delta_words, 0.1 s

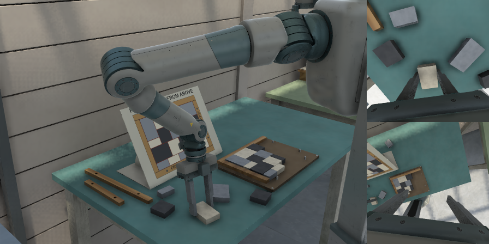R 495 269 1553, 0 100 0, 94 0 35, 128. L 66 727 1058, 13 98 -16, 80 0 60, 57. Base. Camera 1628, 0 38 93, 100 -1 0

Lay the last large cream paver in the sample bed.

R right 0 L right 0 tipaway 0 close 10 B500500500
